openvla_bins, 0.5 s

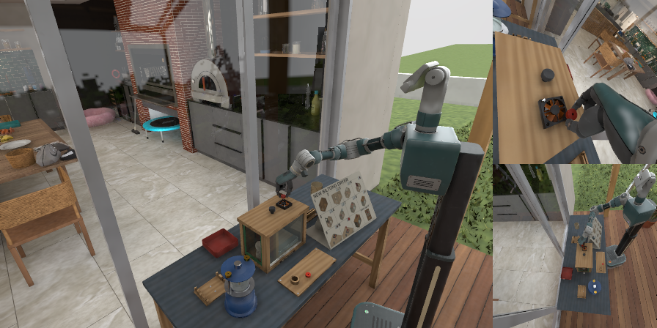R 189 160 1437, 4 90 44, -100 2 5, 10, tips 16 30 124, 15 63 125, 6 45 62, -10 43 56, -22 41 51. Base. Camera 1803, -5 -90 -43

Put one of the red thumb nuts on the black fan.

128 132 130 128 128 128 0 128 125 129 128 132 129 128 128 129 128 128 128 128 128 128 128 128 128
